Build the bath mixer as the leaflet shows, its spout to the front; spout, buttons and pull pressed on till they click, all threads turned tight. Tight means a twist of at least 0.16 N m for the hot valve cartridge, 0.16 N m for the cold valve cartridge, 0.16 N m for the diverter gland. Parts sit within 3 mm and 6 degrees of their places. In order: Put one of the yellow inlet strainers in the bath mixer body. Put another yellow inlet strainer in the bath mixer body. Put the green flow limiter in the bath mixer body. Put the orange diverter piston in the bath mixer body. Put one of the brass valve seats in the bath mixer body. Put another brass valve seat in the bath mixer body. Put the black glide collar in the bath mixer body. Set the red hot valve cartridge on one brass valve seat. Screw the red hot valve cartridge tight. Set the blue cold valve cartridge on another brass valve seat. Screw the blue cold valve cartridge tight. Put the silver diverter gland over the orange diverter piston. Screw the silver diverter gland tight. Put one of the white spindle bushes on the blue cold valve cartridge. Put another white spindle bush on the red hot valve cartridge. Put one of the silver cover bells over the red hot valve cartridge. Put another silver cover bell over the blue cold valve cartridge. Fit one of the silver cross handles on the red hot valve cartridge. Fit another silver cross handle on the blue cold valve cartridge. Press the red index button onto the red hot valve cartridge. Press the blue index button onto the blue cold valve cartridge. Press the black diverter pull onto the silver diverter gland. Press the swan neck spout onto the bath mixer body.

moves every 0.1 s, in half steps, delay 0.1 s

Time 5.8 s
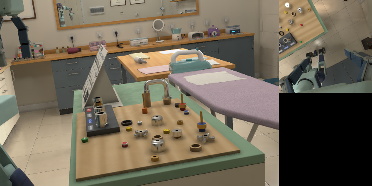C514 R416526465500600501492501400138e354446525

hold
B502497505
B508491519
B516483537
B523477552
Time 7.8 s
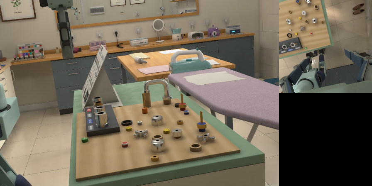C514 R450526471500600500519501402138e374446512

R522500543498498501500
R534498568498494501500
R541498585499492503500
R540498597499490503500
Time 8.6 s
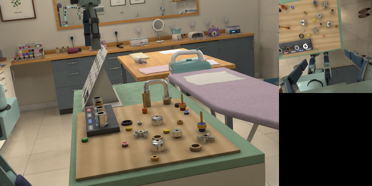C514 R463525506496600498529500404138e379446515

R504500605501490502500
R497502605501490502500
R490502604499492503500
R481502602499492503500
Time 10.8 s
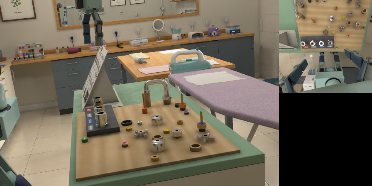C514 R452528561495600497542500409138e378446523

R463502601506498490500
R463504598506498490500
R463504598508498489500
R464502600508496489500
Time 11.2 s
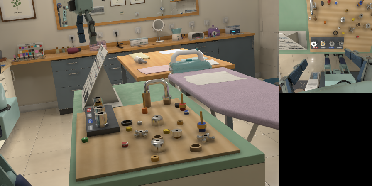C514 R444529583503600501543500410138e376445526

R464502600506496490500
R464502600506498490500
R463502598508498489500
R463502598508496489500
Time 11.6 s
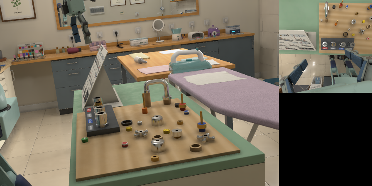C514 R436529604511599504544499410138e381447529

R464504600507496492500e549514526
R465504602509498491500e550518536
R464504600508498489500
R461504598508496489500
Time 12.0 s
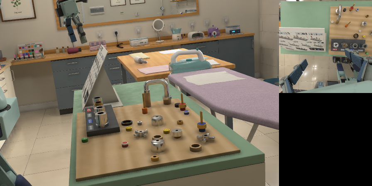C514 R428530626518598509546500411138e392451537

R462504599508496489500
R466506599508498489500
R466506599508498489500
R464506600508496489500
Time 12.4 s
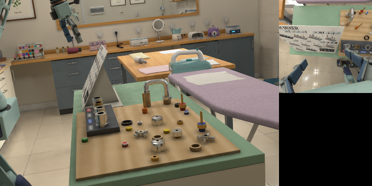C514 R420531647526596513548499412138e396457553

R464506596509496491500e505536575
R471508583507498492500e502534565
R481508564505498493500
R487506542
